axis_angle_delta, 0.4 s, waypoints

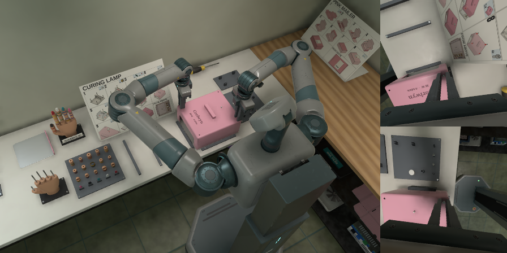R 381 -129 127, 0 0 -100, -100 9 0, 15. L 572 83 125, 0 -1 -100, 99 -15 0, 15. Base. Camera -354 589 1464, 49 -30 -82, -47 -88 4

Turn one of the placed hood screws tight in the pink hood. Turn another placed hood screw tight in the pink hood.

right position: 0.0 0.0 0.0; rotation: -0.05 -0.02 1.00 3.7; gripper: 0.0
left position: 0.0 0.1 0.0; rotation: 0.02 -0.01 1.00 3.5; gripper: 0.0
base: 0.0 0.0 0.0
